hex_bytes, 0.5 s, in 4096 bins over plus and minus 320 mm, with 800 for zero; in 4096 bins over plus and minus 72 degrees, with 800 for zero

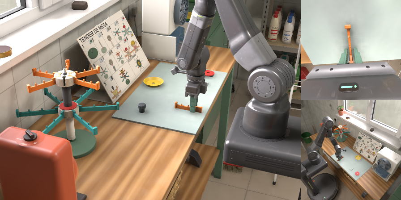R 176 834 1437, 0 100 0, 35 0 94, 18. Base. Camera 859, 0 49 87, 100 -1 0

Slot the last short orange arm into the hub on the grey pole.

7FF7FC8018017FE80EFF5800800800
